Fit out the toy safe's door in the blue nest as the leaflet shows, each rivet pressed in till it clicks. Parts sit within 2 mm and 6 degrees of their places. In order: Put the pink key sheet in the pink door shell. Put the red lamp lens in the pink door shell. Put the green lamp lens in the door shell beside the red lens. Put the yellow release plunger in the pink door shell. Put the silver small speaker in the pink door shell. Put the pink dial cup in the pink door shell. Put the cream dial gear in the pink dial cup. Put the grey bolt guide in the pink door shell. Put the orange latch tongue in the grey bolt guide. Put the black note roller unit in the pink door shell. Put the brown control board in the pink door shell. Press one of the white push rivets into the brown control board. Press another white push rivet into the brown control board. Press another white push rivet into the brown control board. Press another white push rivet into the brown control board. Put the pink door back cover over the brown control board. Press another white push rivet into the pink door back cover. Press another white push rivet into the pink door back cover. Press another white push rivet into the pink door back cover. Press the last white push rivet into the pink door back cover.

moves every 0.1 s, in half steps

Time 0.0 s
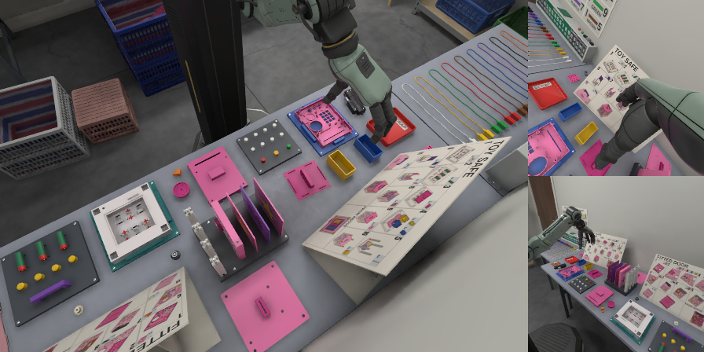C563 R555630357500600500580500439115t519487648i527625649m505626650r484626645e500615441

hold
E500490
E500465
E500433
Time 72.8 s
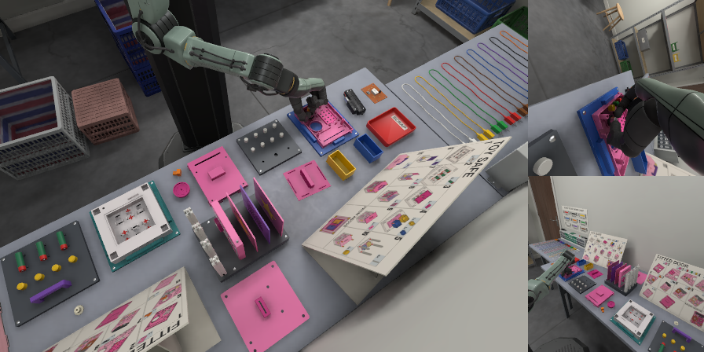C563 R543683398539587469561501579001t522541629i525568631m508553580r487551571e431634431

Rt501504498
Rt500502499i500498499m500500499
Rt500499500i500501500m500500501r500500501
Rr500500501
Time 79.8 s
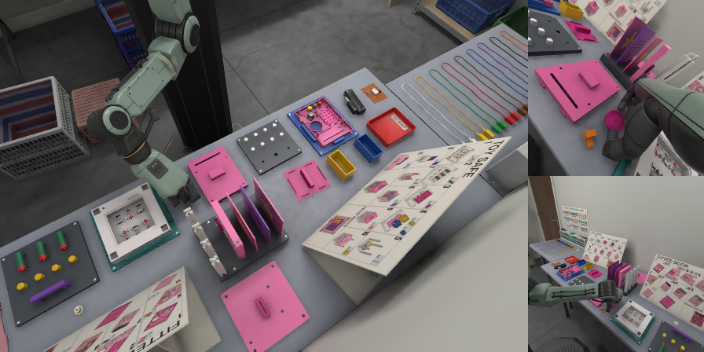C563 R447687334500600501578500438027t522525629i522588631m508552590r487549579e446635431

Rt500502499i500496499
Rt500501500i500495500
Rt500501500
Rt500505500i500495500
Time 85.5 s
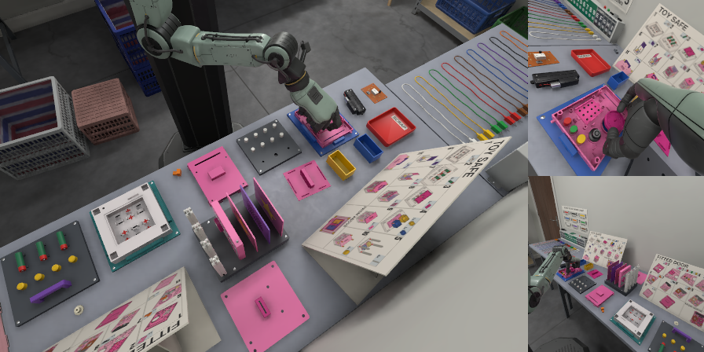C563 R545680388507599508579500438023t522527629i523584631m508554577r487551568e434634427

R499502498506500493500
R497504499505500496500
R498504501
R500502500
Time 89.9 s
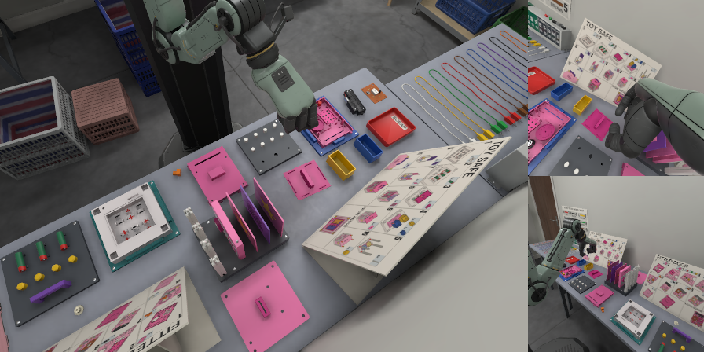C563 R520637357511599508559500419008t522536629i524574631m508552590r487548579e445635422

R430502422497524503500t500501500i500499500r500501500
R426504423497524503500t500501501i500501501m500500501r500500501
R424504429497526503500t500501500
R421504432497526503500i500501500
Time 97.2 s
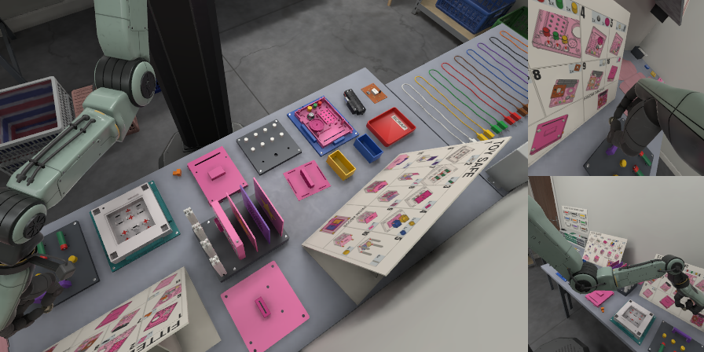C563 R394656260500600499439499421000t522543629i525567631m508554576r486552568e430618369

R525404522502496499500
R544424539502492499500
R564450555502486499500
R575474565502484499500
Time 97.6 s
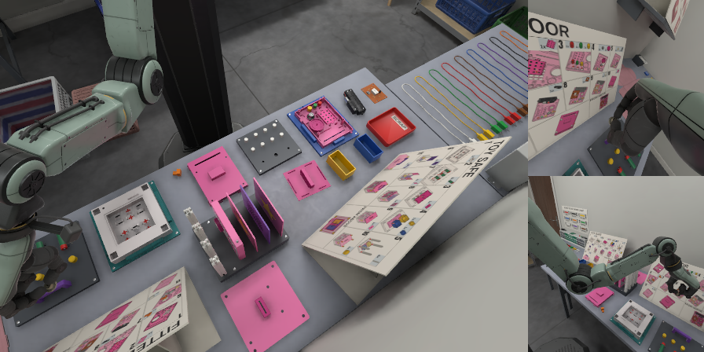C563 R406642269500600499445499417000t522543629i525567631m508554576r486552568e433620373

R579492568502484499500
R581500569502484499500
R579502570502484499500
R579502570504484498500
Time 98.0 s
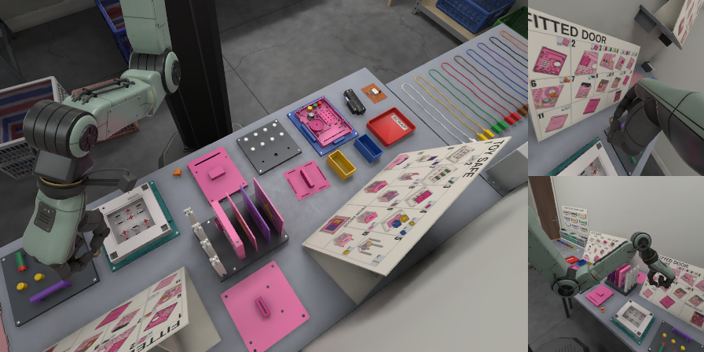C563 R424641284499600499455499411000t522543629i525567631m508554576r486552568e439628386

R580502571504482498500
R579502570502482499500
R579502570502484499500
R580502571502484499500
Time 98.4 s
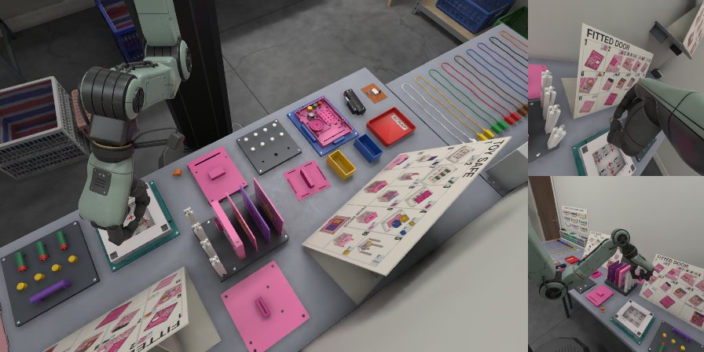C563 R441641300499600499467499406000t522543629i525567631m508554576r486552568e444632400

R580502571502484499500
R581502569504484498500
R581502569503482497500
R579502570501482497500
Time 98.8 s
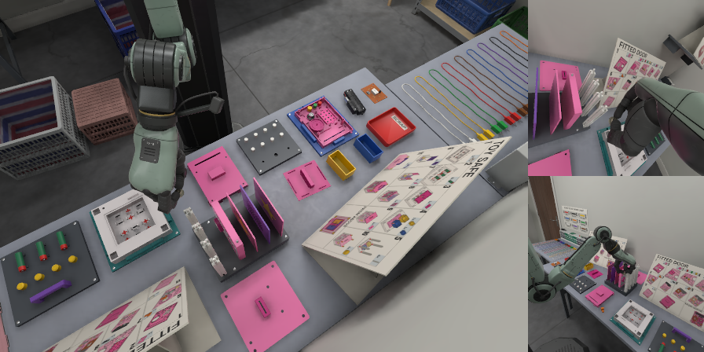C563 R460642315500600499479499402000t522543629i525567631m508554576r486552568e446634413

R580502571502484499500
R580502571502484499500
R579502570502482499500
R579502570502482499500
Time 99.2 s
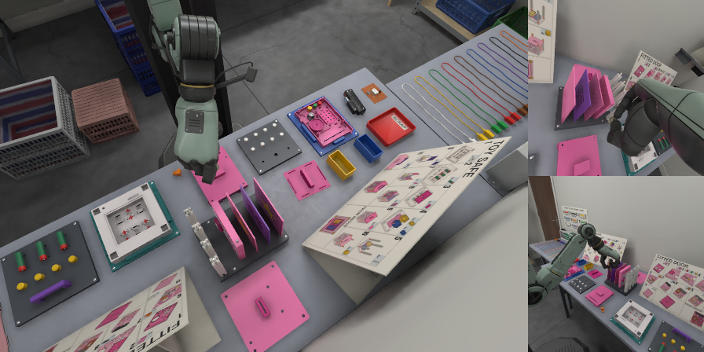C563 R477642331499600499492499400000t522543629i525567631m508554576r486552568e444635423

R579500570503484497500
R582502571503484497500
R582502571502482499500
R579502570502482499500
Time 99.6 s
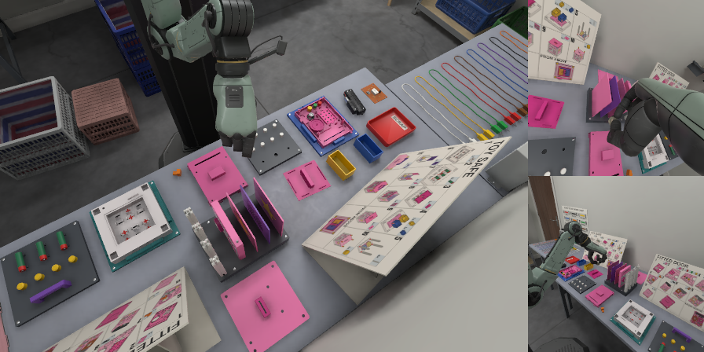C563 R495641346499600499504499400000t522543629i525567631m508554576r486552568e441635426

R579502570502484499500
R580502571504484498500
R582500571504482498500
R582500571502482499500
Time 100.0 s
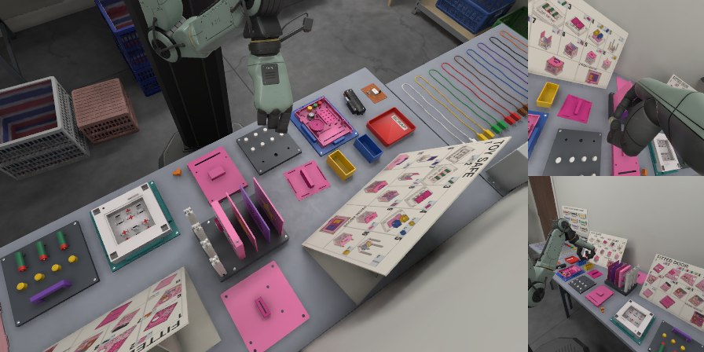C563 R513641361499600499516499401000t522543629i525567631m508554576r486552568e443635424

R582502571501484497500
R580502571504484498500
R582500571504482498500
R579510570502482499500
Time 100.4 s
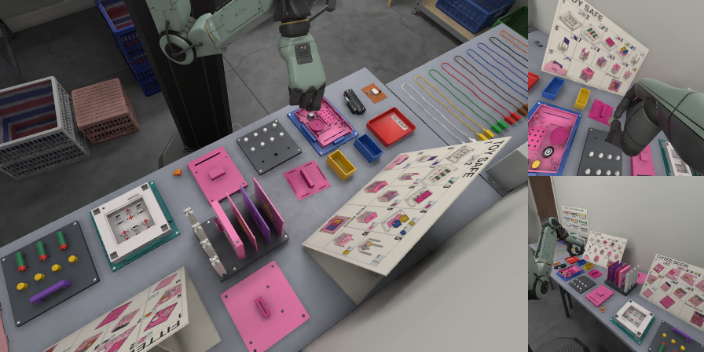C563 R531642377499600499528499404000t522543629i525567631m508554576r486552568e450635422

R576526567502484499500
R565548556502486499500
R547574540502490499500
R528594523
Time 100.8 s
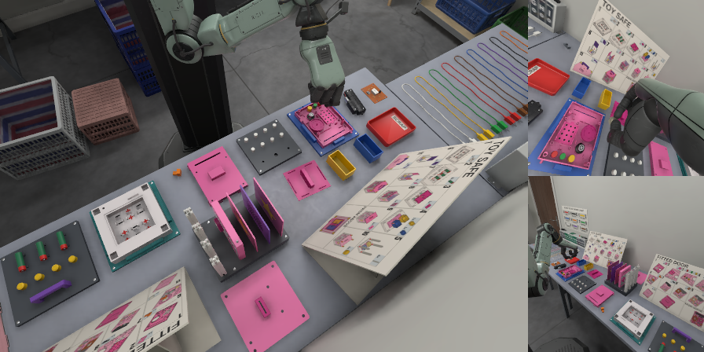C563 R544655387499600499536500407000t522543629i525567631m508554576r486552568e453634423

R511604510501498497500
R503598503
R500582500501498497500
R500560500
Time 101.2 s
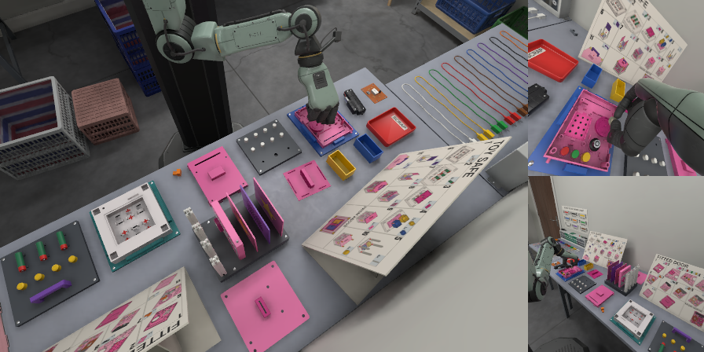C563 R545674388499600500537500407000t522543629i525567631m508554576r486552568e447635424

R498538501
R500520500
R500508500
hold
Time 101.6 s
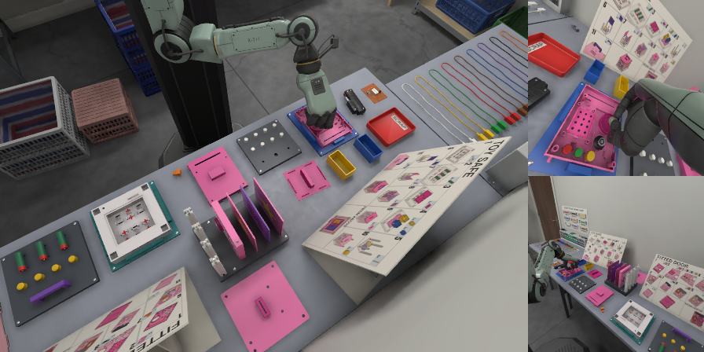C563 R545678388500600500537500407000t522543629i525567631m508554576r486552568e445635424

hold
R503504501
R503510501499500498500
R502512499
R500512500
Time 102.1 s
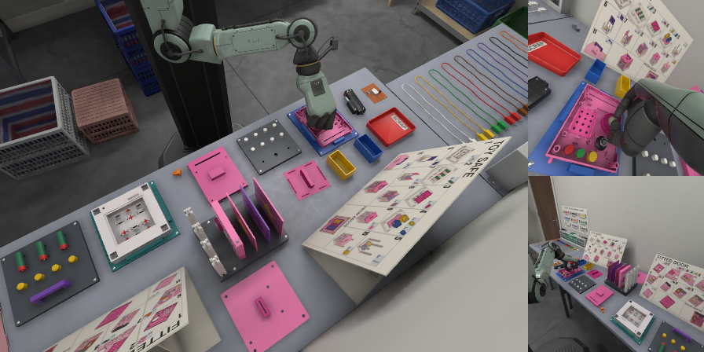C563 R545680388500600499538499407000t522543629i525567631m508554576r486552568e444635424

R500510500
R500508500
R500506500
R500506500
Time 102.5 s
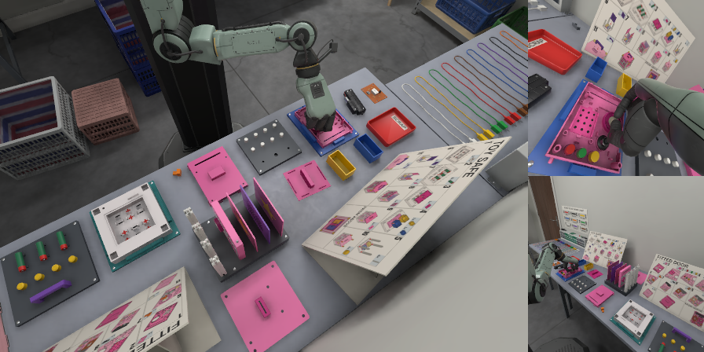C563 R545682388501600499537499407000t522543629i525567631m508554576r486552568e444635424

hold
Rt500506497i501493496
hold
hold
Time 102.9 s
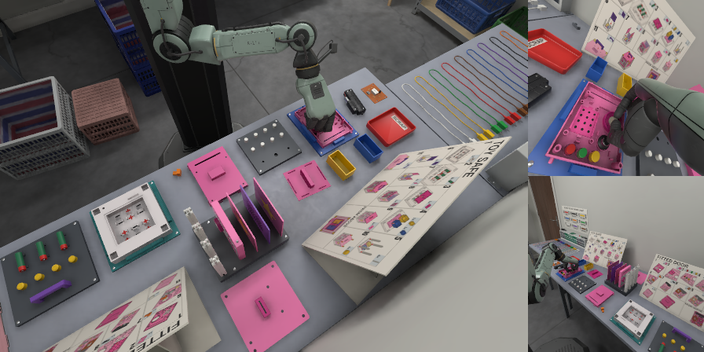C563 R545682388501600499537499407000t522543629i525567631m508554576r486552568e444635424

Rt500503499i501496498
Rt501500500i500499500
Rt500499500i500501500
hold
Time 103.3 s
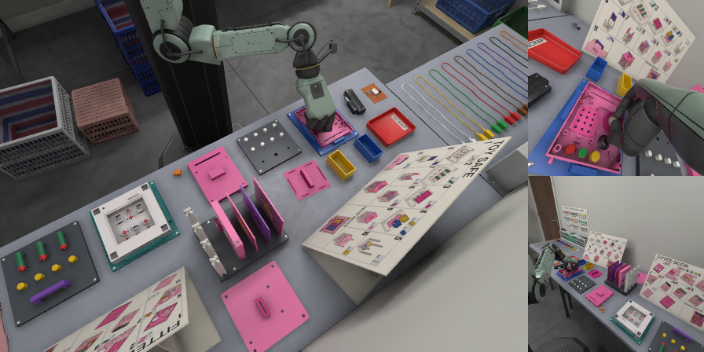C563 R545682388501600499537499407000t523542629i525567631m508554576r486552568e444635424

Rt500498500i500502500
Rt500498500i500502500
Rt500495500i499507500m500499503r500499503
Rt500496500m500500507r501498507
Rt500498500m500500507r501497508
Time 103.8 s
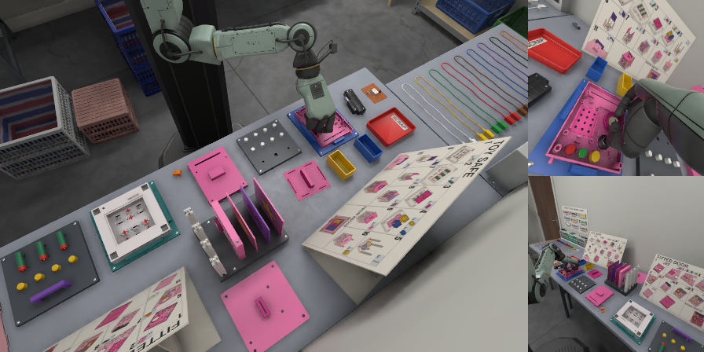C563 R545682388501600499537499407006t522538629i524574631m508553579r486550571e444635424

Rm500500507r500498507
R500498500m500499506r500499505
R500494500m500499505
R500490500m500500503r500500502
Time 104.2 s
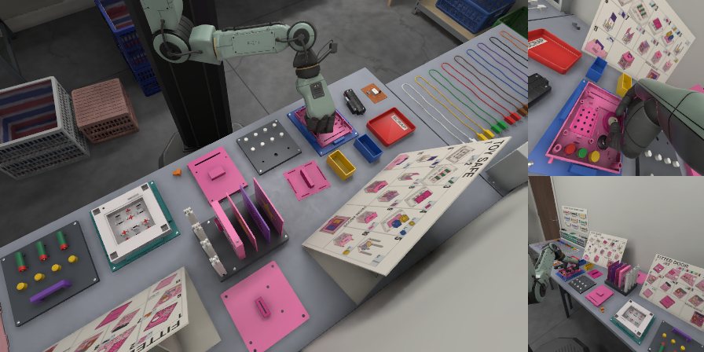C563 R545682388501600499537499407007t522538629i524575631m508552588r487548579e444635424

R500484500
R500478500
R497472499
R492468497
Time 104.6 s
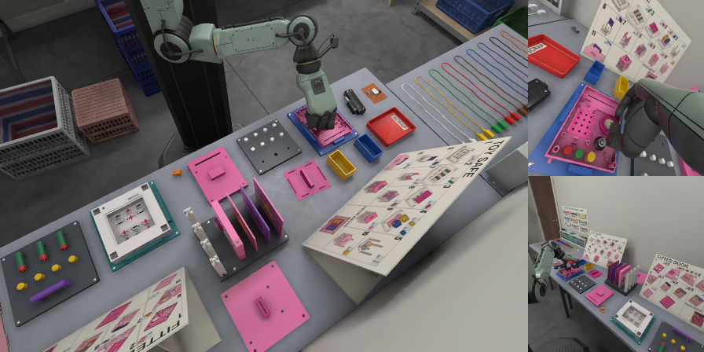C563 R545677388501600499537499407007t522538629i524575631m508552589r486548579e445635424

R489468494
R489476494
hold
hold
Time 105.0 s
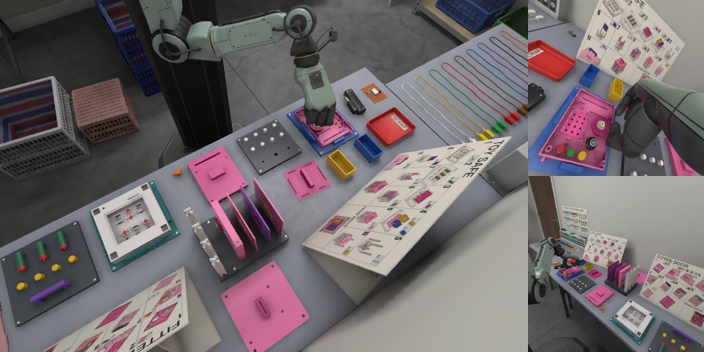C563 R543672387501600499538499407007t522538629i524575631m508553589r486548579e444635424

hold
R500500500
R499494492500502500500t500498500i500502499
R498486477500506500500
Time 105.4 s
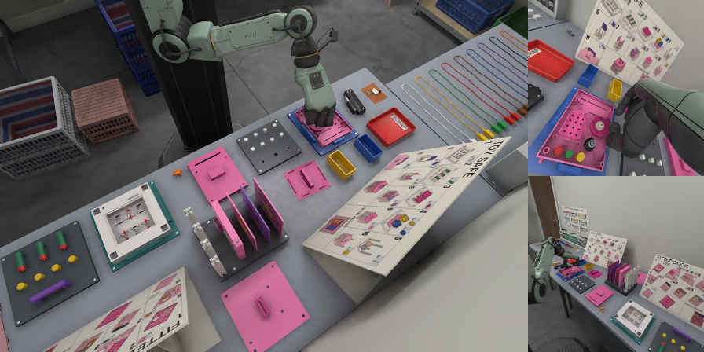C563 R543671385501600499536499407008t522537628i524576630m508553589r486548579e444635424

R499478459500510500500i500502500
R499468444500512500500
R498460431500516500500
R497456420498518501500
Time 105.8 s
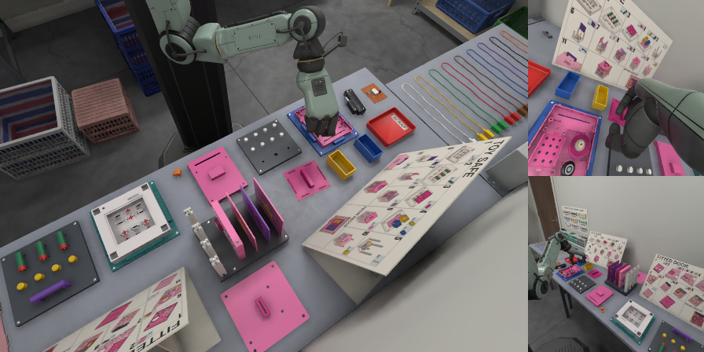C563 R542664372501600500526500403010t522536628i524577631m508553589r486548579e450635422

R497454416499518503500
R497452416499518503500
R497452416498518501500
R497452416498520501500
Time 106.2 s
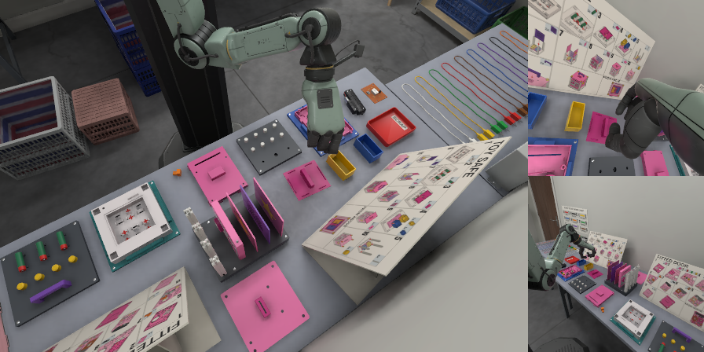C563 R541653353500600500512500401010t522536628i524577631m508553589r486548579e461633416

R497452416498520501500
R500452417498518501500
R498454418500518500500
R497456420500518500500
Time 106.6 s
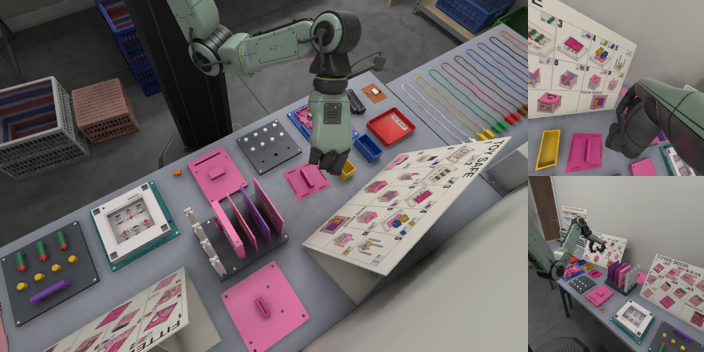C563 R540643334500600501498501400010t522536628i524577631m508553589r486548579e472629406

R498460431498516501500
R498468446498512501500
R500478465498508501500
R500490485
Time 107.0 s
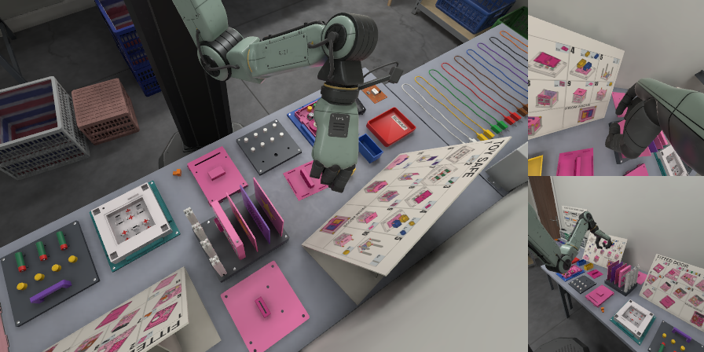C563 R539637324500600500489500401010t522536628i524577631m508553589r486548579e479625398

hold
hold
B500500502
B502500508
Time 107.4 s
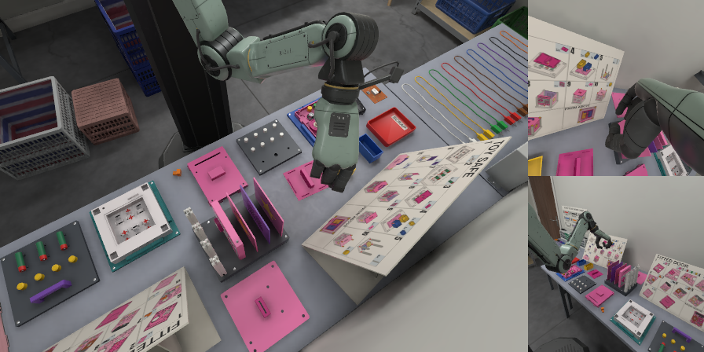C563 R540637324500600500490500401010t522536628i524577631m508553589r486548579e480625398

B503500516
B504500525
B506500533
R501500502 B507500541
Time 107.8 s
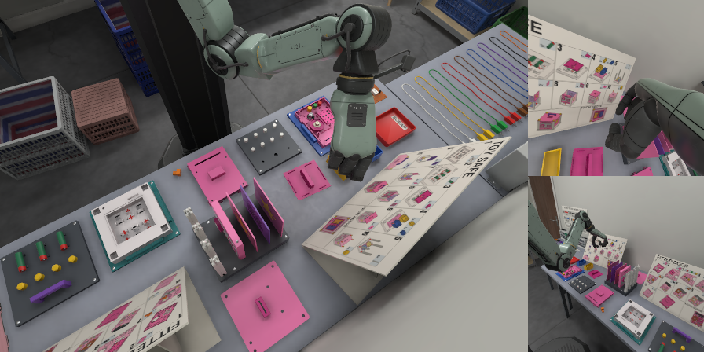C563 R550636331500600500499500400010t522536628i524577631m508553589r486548579e483625399

R503500501 B508500547
B510500552
B511501557
B511501561
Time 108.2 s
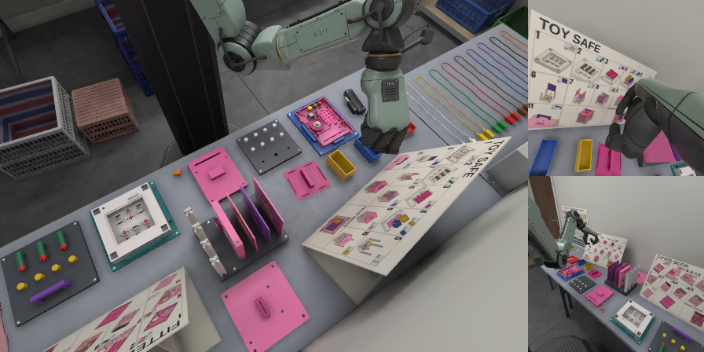C563 R569637347500600500515500401010t522536628i524577631m508553589r486548579e491625402

R500500502 B511501563
B511501564
B511501564
B511501563
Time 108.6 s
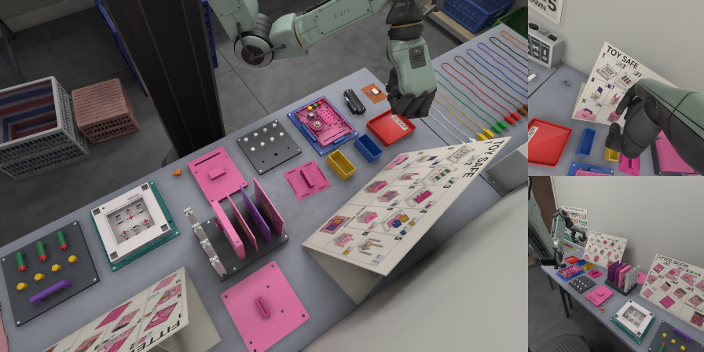C563 R587637370500600500535500406010t522536628i524577631m508553589r486548579e499625409

B511501560
B511501557
B510501553
B508501547
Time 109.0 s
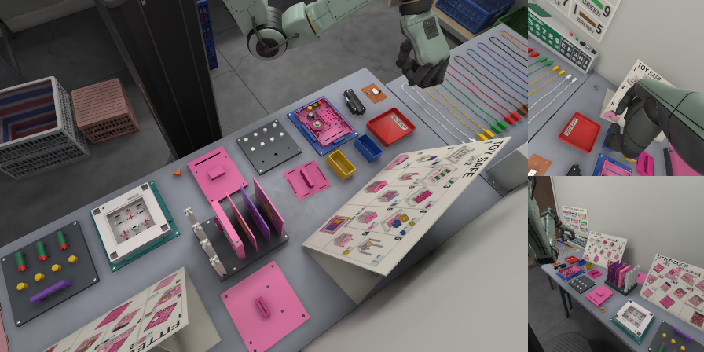C563 R599637392499600500550500414010t522536628i524577631m508553589r486548579e506625415

B507500541
R499500498 B506500534
B505500527
B503500519
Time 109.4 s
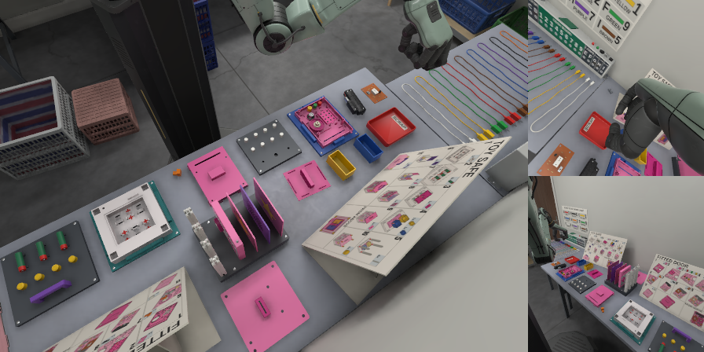C563 R604637406500600499559500419010t522536628i524577631m508553589r486548579e509625420

B502500511
R498498499
hold
hold
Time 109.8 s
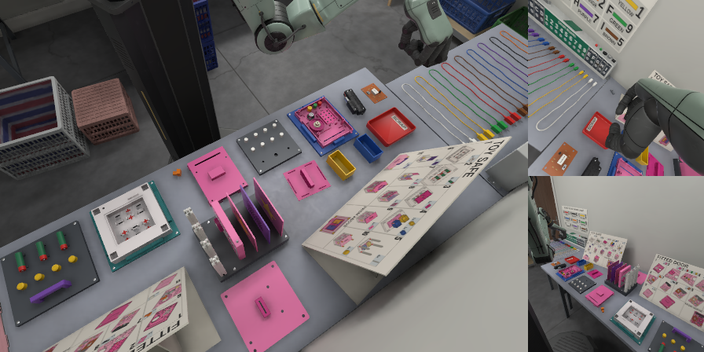C563 R604637407500600500560500420010t522536628i524577631m508553589r486548579e510625421

hold
hold
R500502500
R500510500e500510500
R500522500e500524500
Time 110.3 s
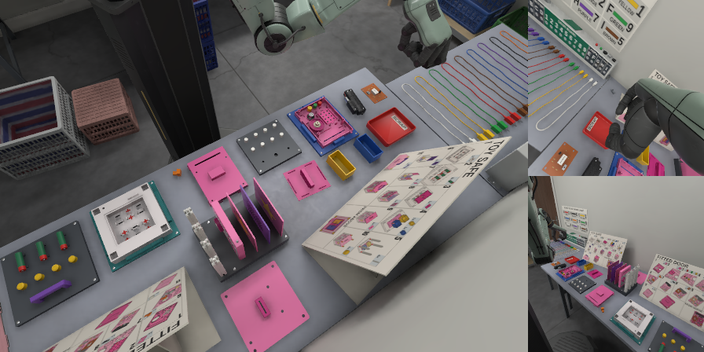C563 R604638407500600500560500420010t522536628i524577631m508553589r486548579e510625421

R500534500e500536500
R500544500e498542499
R500554500e494544500
R500548500e496542499
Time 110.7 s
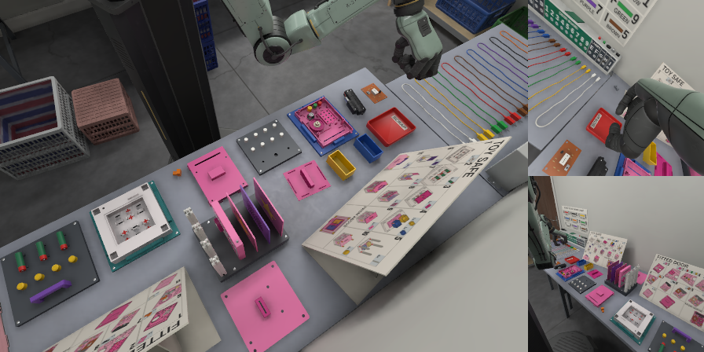C563 R604649407500600500560500420010t522536628i524577631m508553589r486548579e509634421

R500540500e500540500
R500538500e500540500
R500540500e500540500
R500540500e500540500
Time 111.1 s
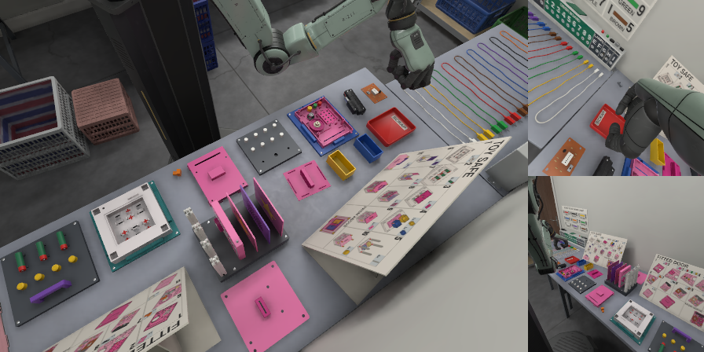C563 R604658407500600500560500420010t522536628i524577631m508553589r486548579e509643421

R498540499e500540500
R498538499e500540500
R500538500e502540501
R500538500e502540501
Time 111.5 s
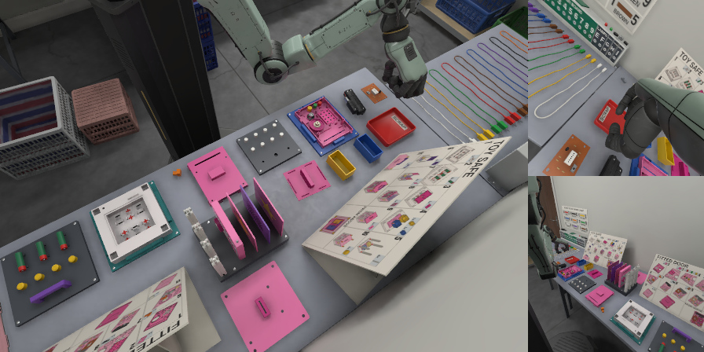C563 R604667407500600500560500420010t522536628i524577631m508553589r486548579e509652421

R500540500e500540500
R500540500e500540500
R500538500e502540501
R500528500e506538500
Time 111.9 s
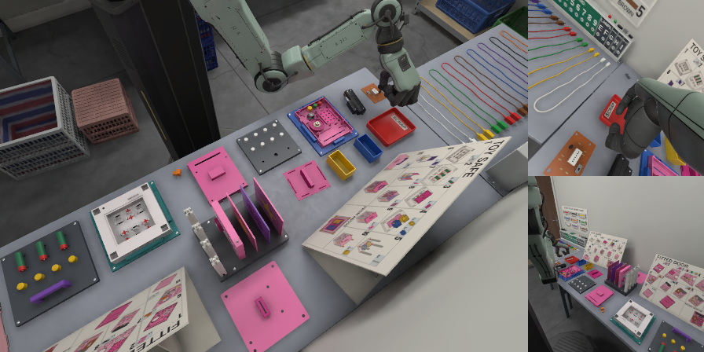C563 R604675407500600500560500420010t522536628i524577631m508553589r486548579e509661421

R500516500e506524500
hold
hold
hold
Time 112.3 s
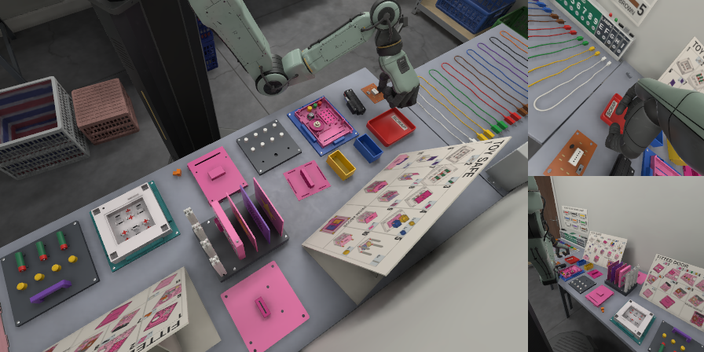C563 R604676407500600500560500420010t522536628i524577631m508553589r486548579e510665421

hold
R511500487500504500500
R522500472500508500500
R535500457500512500500
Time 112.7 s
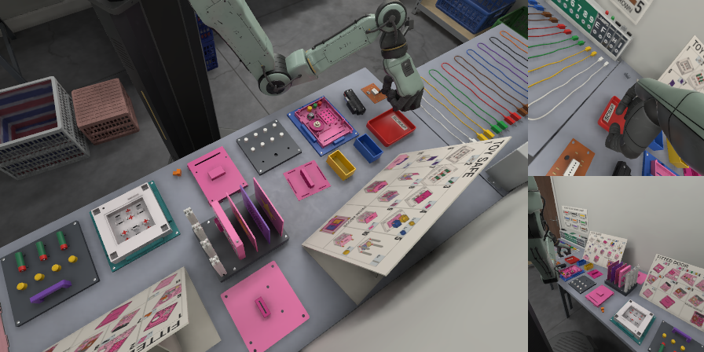C563 R607677403499600500556500417010t522536628i524577631m508553589r486548579e512663420

R544500443500516500500
R553500436500518500500
R557500430501518498500
R558498427499520497500
